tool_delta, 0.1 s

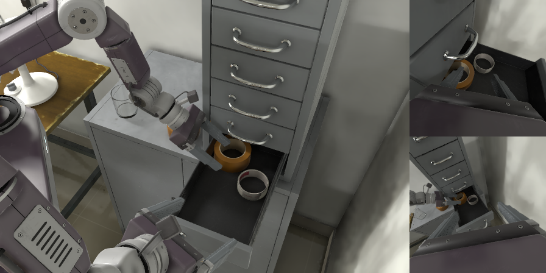R -6 591 325, 50 58 65, 76 6 -64, 110. L 41 784 649, 73 65 -22, -29 0 -96, 78. Camera 871, 0 74 67, 100 0 0

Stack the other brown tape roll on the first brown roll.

R500500500500500500500 L499498511
